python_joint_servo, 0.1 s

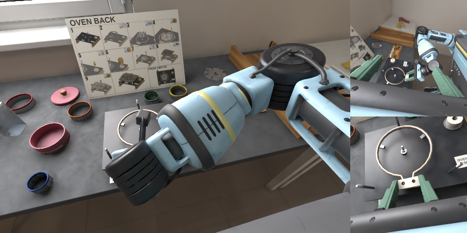R joints 117 10 -102 122 -134 97 114, 444 5 882, 64 -1 -77, -2 -100 0, 43. L joints 97 42 -19 92 -57 91 -32, 499 208 1220, 0 -95 -33, -100 0 0, 110. Torso joints 384. Base. Head -14 49. Camera 198 -19 1284, 64 -16 -75, -25 -97 0
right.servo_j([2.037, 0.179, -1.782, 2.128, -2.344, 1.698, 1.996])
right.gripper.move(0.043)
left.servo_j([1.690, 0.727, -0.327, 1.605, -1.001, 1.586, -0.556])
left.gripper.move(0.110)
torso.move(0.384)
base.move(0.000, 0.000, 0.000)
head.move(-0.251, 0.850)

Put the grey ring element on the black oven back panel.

right.servo_j([2.025, 0.178, -1.797, 2.122, -2.366, 1.692, 2.000])
right.gripper.move(0.033)
